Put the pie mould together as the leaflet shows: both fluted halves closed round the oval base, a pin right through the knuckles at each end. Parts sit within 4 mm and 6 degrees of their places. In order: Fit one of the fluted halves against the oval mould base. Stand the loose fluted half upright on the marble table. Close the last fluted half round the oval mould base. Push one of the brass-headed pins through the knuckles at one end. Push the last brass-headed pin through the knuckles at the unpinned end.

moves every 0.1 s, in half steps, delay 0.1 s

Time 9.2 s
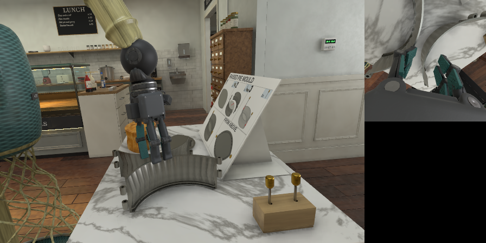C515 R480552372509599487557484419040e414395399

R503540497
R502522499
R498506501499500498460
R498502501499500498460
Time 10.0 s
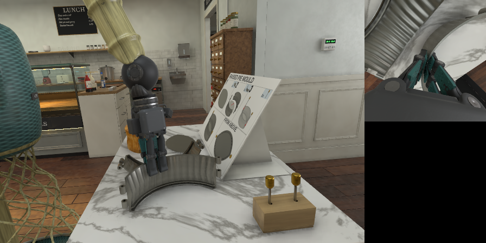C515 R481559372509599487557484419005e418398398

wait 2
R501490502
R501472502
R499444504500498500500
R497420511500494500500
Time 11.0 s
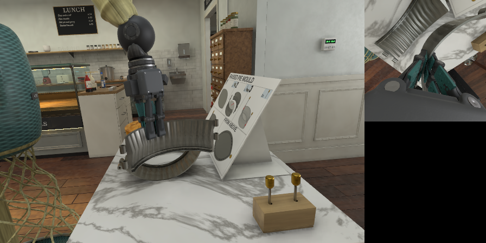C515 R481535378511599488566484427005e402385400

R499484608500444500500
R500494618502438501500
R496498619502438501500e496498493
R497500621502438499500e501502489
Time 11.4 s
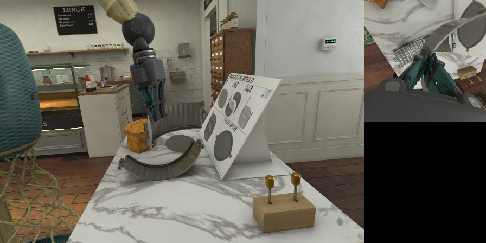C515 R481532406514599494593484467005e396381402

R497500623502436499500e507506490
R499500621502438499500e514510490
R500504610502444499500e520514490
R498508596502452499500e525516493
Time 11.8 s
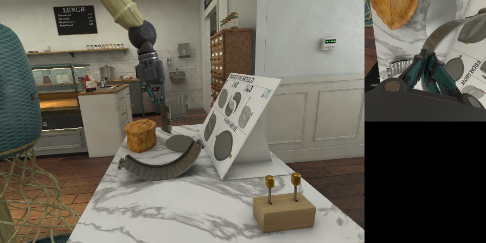C515 R480532431516599501598484513005e399383402

R498510573502464499500
R498510552502476499500
R499508534502486501500
R499504519502492499500
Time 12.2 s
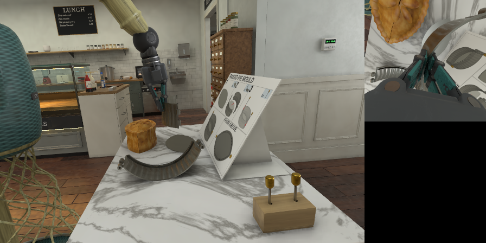C515 R480534443515599504594484531005e402385403

R499502511502494499500
R498500507
hold
R501500502
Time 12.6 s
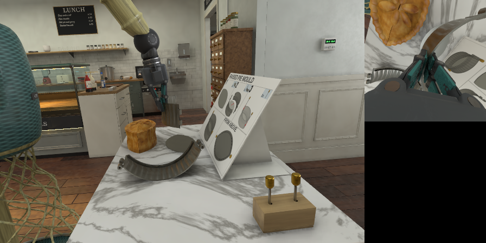C515 R480535446515599506593484534005e404386403

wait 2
R498498501
hold
R498500501
R493508498502498499500
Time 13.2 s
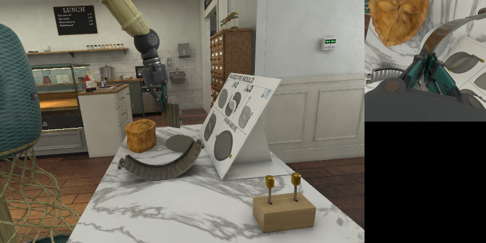C515 R480535446515599506593484534005e404386403

R488522495
R488544495
R491564496
R496574499e542532532
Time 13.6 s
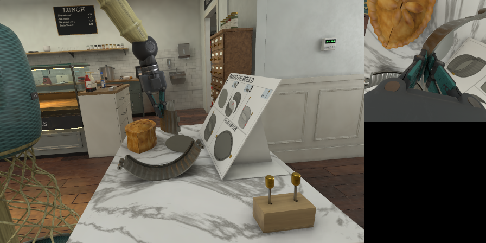C515 R478544445515599506592484535005e408390406

R498572501e542536530
R498554501e534530524
R498536501e523520516
R500524500e516514512
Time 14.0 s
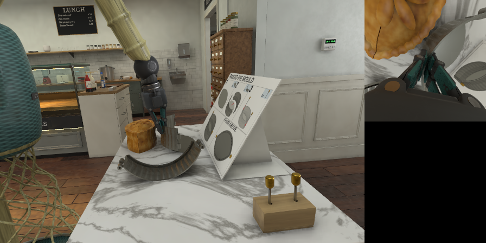C515 R478557445515599506592484535005e416396411

R500518500e510512507
R500510500e505506503
Re505506503
hold
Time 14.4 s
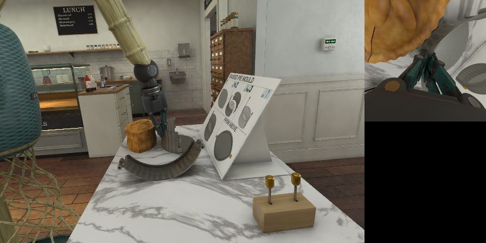C515 R478559444515599507592483535005e417397412

R500508500
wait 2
R504506501
R510504499
R516504500
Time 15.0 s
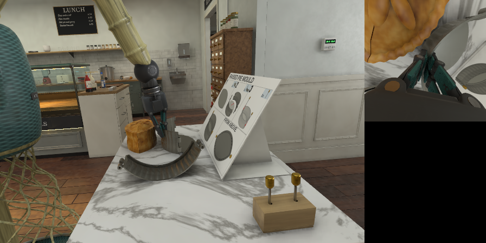C515 R479559444515599507592484535005e418398412

R519504501499498498500
R518504503
R513504503
R509504502e508506498
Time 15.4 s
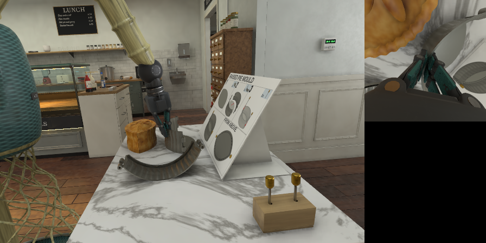C515 R482559445516599507592483536005e419399411

R506504500
hold
hold
hold
R502502501498500501523
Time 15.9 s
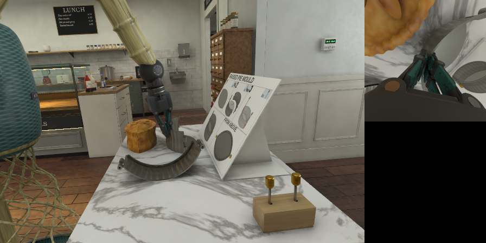C515 R483559445516599507592483536005e420399410

hold
hold
R498498501
hold
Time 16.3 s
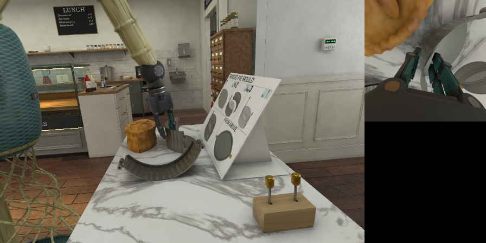C515 R483560445515599506592484536029e420400411

hold
hold
hold
R498490499
R498480499
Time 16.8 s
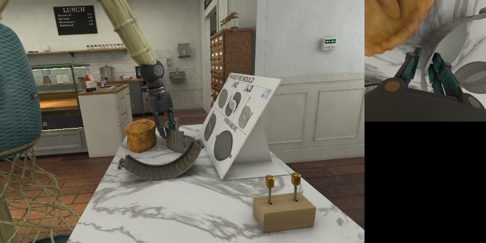C515 R483560445515599506592483536029e420399411

R496474499
R493468498
R493458498501500502500
R493450491503502503500
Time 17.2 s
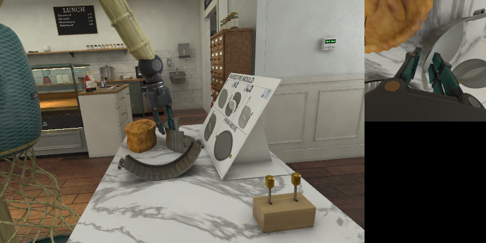C515 R482554444516599506592483536029e416396409

R503450466508504514500e485494409
R516460439515506525513e504516374
R535476419519508532500e520538372
R547488410522508535500e532562370
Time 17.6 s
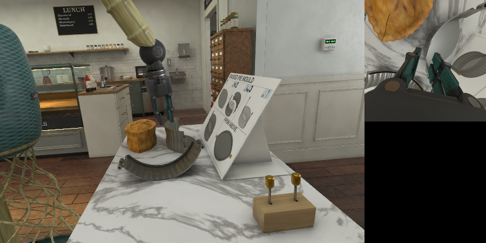C515 R483544437506599512594490533031e412394392

R553492406523508537500e537582365
R557492401523508539500
R558496396526508541500
R558504396526510541500
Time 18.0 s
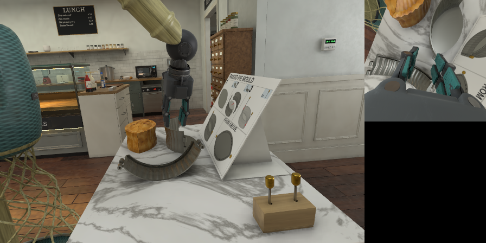C515 R495540414478592531595514527042e422416359

R555518406523510539500
R550528413523508539500e557622459
R545532423522508535500e555622472
R541532432519506530500e549612490
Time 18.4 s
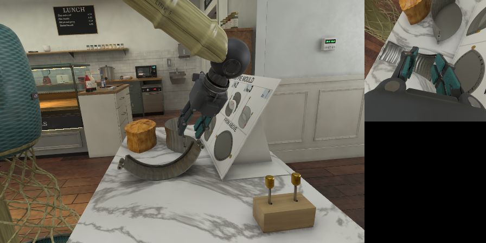C515 R507544393456575549590537525042e433440350

R530534452515506525500
R519536470512504520500
R510536485508502512500
R506532492505502509500
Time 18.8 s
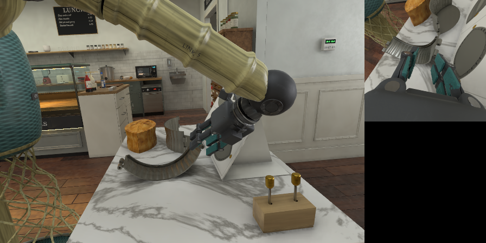C515 R513551383447561558584548527042e439455350

R503526497504502507500
R504520499503502503500
R500510500
hold
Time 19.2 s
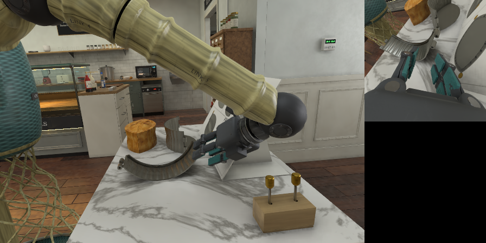C515 R514557382444556561581551527042e442464351

hold
hold
R500500500
hold
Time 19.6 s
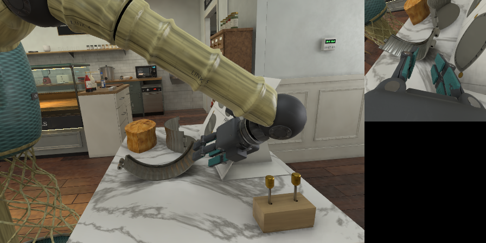C515 R514557382444556561582551527042e442464351

hold
R497500503
R493502506
R490506507
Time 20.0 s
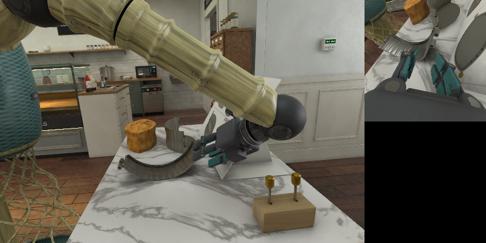C515 R514558382444556561582551527042e442464351

R486508508
R484512511
R482514516501500498500
R480516518
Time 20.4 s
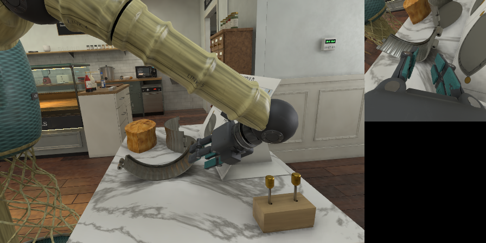C515 R510561385445556561582551527042e441462350

R483514519
R486512516
R489510513
R492506508
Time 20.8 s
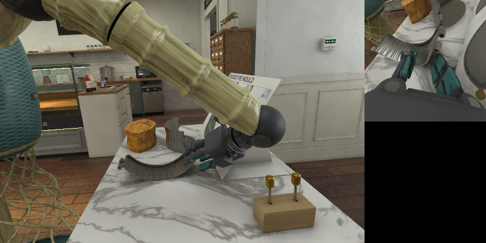C515 R507563388445557561582550527042e441461350

R493504506
hold
hold
R501498502500500500460
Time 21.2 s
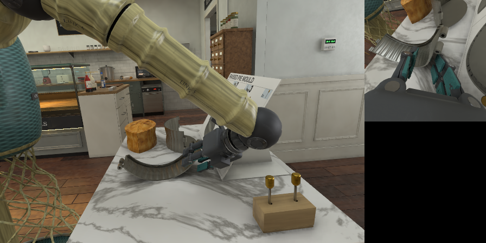C515 R507564389445557561582550527042e441461350

R499498502500500500460
R499498502500500500460
R498498501500500500472
hold
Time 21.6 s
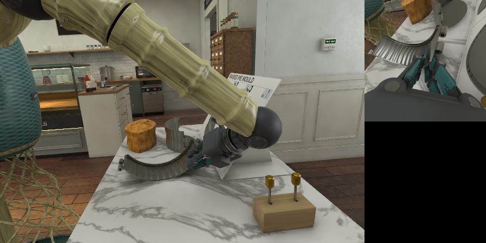C515 R506563388444556561581551527006e441461350

R501508502
hold
hold
hold
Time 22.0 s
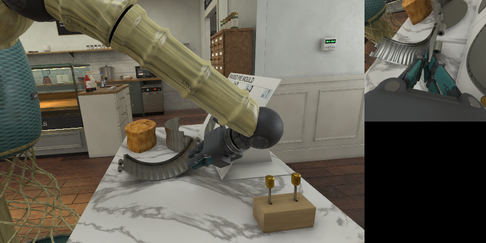C515 R506564389443555561580553527006e441462351

R501498502
R501492502501502496500
R499486502
R499484502
R499474502502500499500
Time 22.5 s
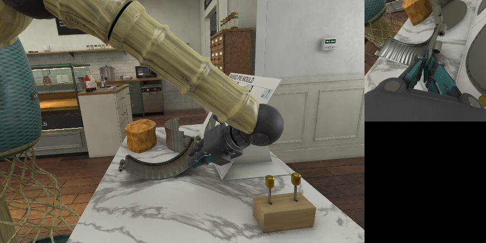C515 R507562389444556561581552527005e441460350

R500468500499500502500
R500470500492498500500
R499470498486494496500e491466507
R501472498479492491500
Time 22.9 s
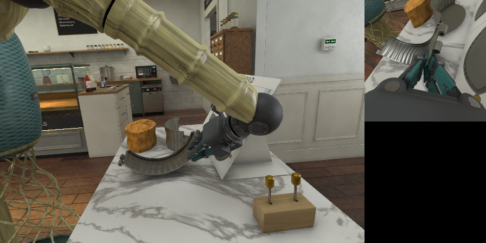C515 R507556388444559558582551526004e438453350

R501474496473492487500
R501470496468490482500
R501466496463488479500
R501462496461488478500
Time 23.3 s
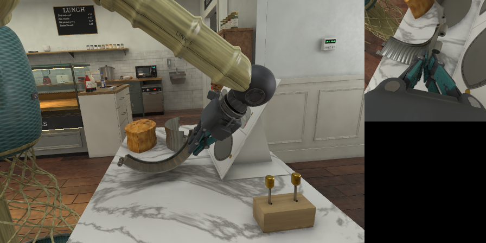C515 R507551387448574543585547522004e436442355

R499462496458488476500
R497466497456488475500
R496472499454486476500e473416589
R494478500452486476500e474424601
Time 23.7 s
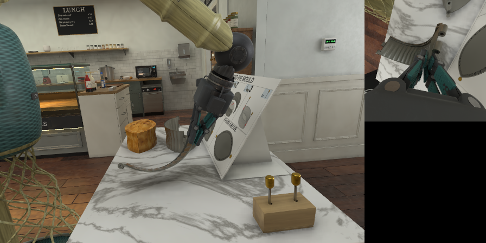C515 R507544386463593508592535516004e430418373

R494484500451486474500e477432617
R494488500454486476500
R492492500456488477500
R491500498458488476500
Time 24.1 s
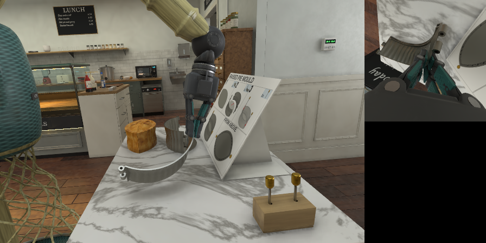C515 R506541385480595476596524516004e426408392

R491506498461488478500
R492508500464490481500
R492512500466492483500e494518635
R494516500471492485500e496530619
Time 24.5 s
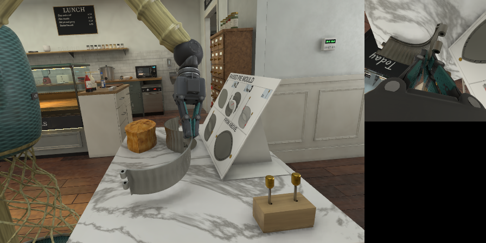C515 R504543385501584446597511520004e423405429

R495520497476492488500
R493520498480494489500
R496514499483496490500
R496512499483498492500
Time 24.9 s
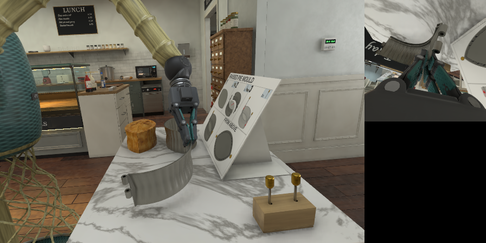C515 R503546384511575435597506523004e422411446

R498510499486498494500
R496510501491496496500e499526542
R496506501493498496500e500516523
hold
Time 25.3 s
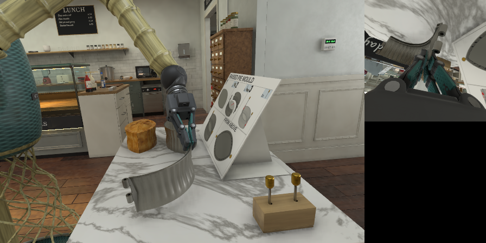C515 R502549384516568428597503525004e422419460

hold
R501498502498500501500
hold
hold
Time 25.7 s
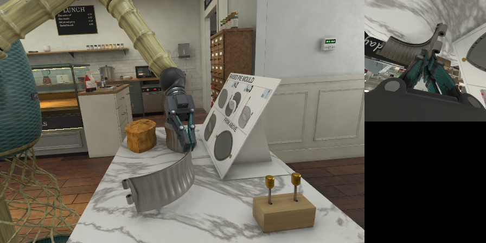C515 R502550384517567427597503525004e422419460

hold
R500500500498500501500
R500502500497500503500
R501504502497500505500
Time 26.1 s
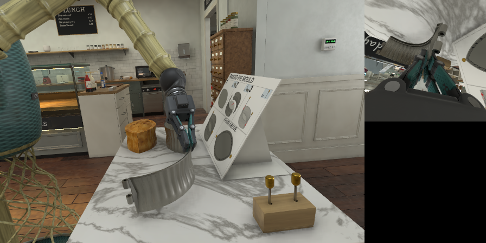C515 R502550384517566427597503525004e422419460

R501508502497500505500
R501512502498500507500
R501514504496500509500
R503514503496500509500
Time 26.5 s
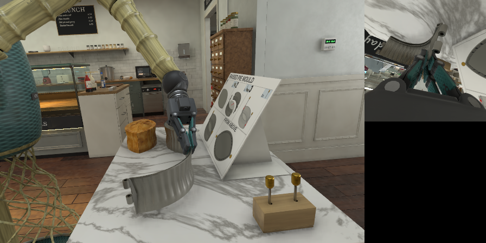C515 R502553384513566426596509525004e425422458

R502514501498500507500
R501512502497500505500
R501508502
R501506502
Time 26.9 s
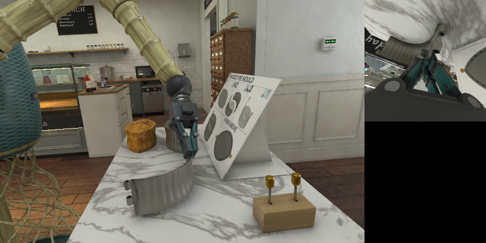C515 R503556384510565425596513525004e427424458

Re503500495
hold
hold
R498500501
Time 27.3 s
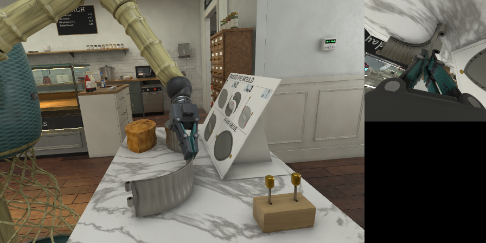C515 R503556384511566425596513525004e428424457

hold
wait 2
R500500500
R501504502
R500506500
